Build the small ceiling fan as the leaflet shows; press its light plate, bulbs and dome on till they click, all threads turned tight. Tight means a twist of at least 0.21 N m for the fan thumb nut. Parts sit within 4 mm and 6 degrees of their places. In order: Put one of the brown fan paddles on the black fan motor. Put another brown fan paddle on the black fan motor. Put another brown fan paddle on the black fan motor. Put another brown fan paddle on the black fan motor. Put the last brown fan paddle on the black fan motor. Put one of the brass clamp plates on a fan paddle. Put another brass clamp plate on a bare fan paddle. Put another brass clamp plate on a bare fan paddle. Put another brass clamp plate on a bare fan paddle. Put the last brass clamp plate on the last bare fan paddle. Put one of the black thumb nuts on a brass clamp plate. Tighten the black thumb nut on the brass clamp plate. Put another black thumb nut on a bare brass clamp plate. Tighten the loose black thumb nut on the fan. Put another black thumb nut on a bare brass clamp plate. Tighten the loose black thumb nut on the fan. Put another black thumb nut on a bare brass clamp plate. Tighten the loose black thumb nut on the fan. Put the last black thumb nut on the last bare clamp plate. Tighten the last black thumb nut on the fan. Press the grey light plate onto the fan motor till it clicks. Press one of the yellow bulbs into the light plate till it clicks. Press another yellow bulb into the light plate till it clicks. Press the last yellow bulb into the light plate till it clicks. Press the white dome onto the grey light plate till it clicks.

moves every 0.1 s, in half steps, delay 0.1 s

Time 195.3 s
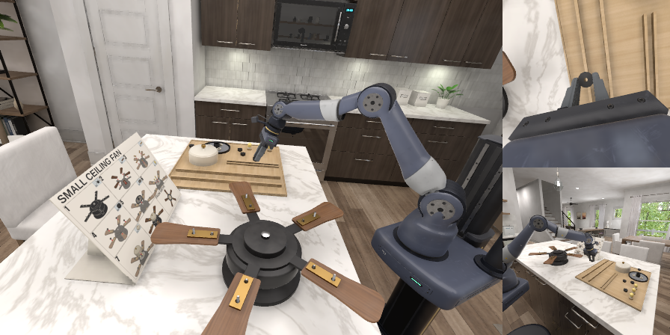C528 R512618492461592497489499599026e600539447

R457474378498476499500
R456478377497476501500
R456480377497476501500
R456482377497476501500
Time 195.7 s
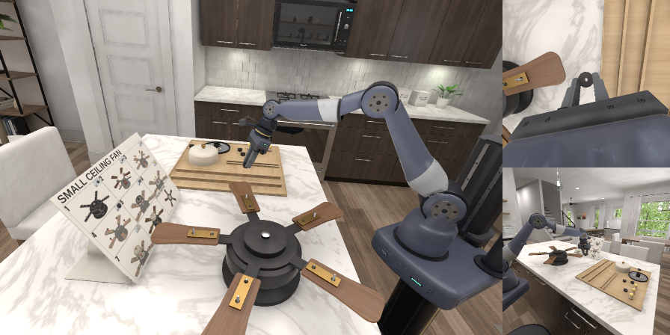C528 R501613465463592489472500596026e597536436

R456484377497476501500
R455488375498476504500
R455490375498476504500
R457490376496476503500
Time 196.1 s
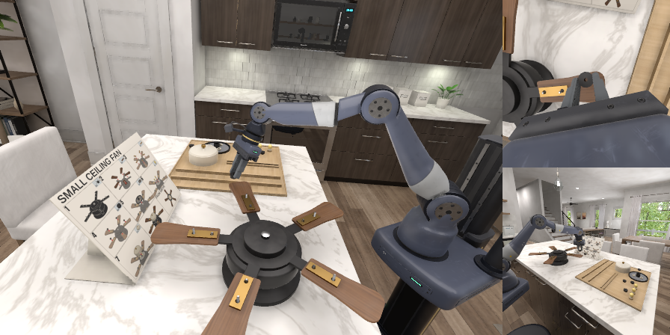C528 R491611438465592481455501589026e592537426

R456490377496476503500
R456492377497476505500
R454492376497476505500
R457490378497476505500
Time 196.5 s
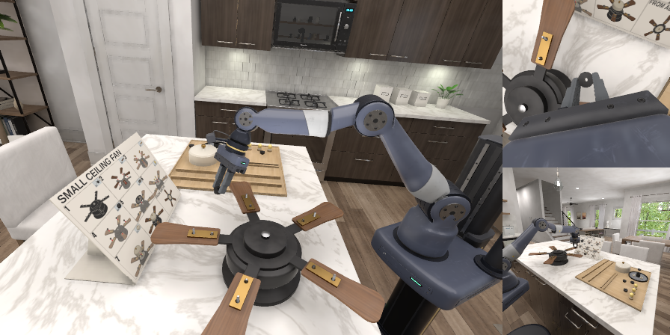C528 R480609411467591474439501580026e584543417

R461490389497478505500
R466490404495482504500
R474494426495486504500
R482496449498490504500
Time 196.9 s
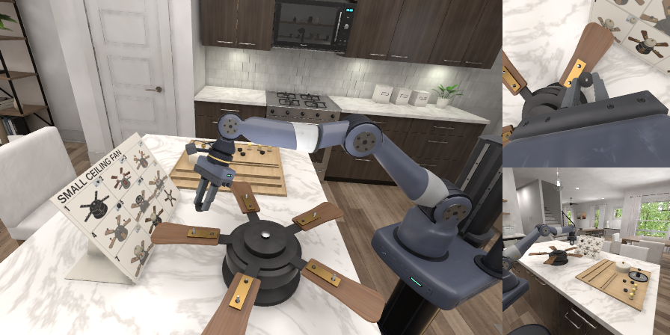C528 R471608389469589467428501569026e575554408

R489494466499494502500
R493496480499496502500
R496498486
R498498492499498502500
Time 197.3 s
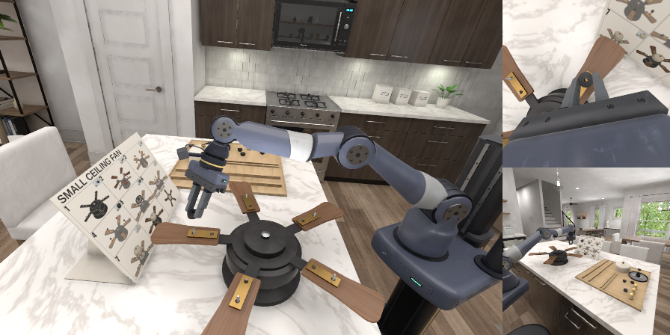C528 R468607382469588465425500566026e571562405

R500498496
hold
hold
hold
hold
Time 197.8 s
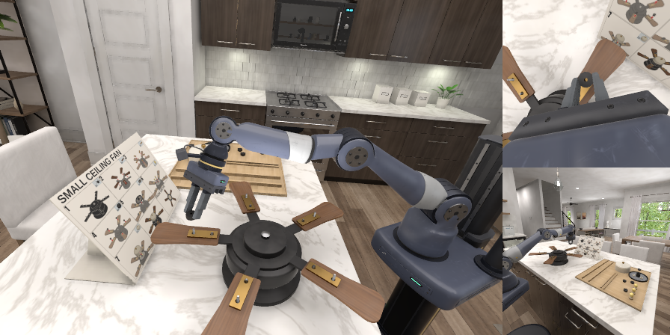C528 R468607381469588464424500565026e570563404

hold
R503498504
R504498505
hold
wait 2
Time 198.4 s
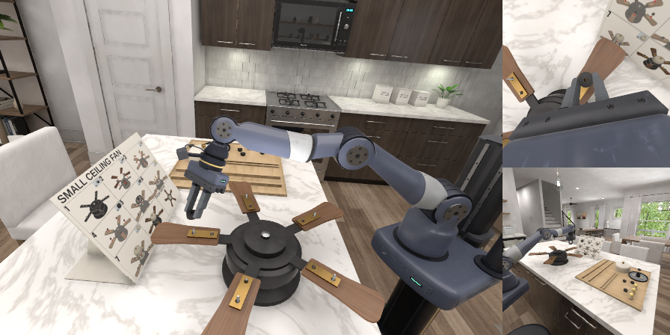C528 R468607381469588464424500565026e571562404

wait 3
R504514500
R504528500
R504534500
R504530500
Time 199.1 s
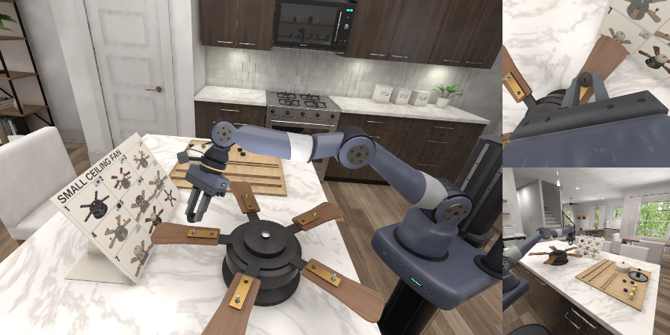C528 R468611381469588464424500566026e571561404

R504524500
R502514501
R502510501
R502506501
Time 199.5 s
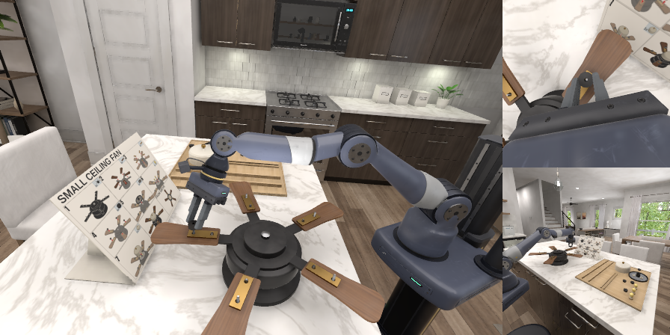C528 R468616381469588464424500565026e572561404

hold
R502502501
hold
hold
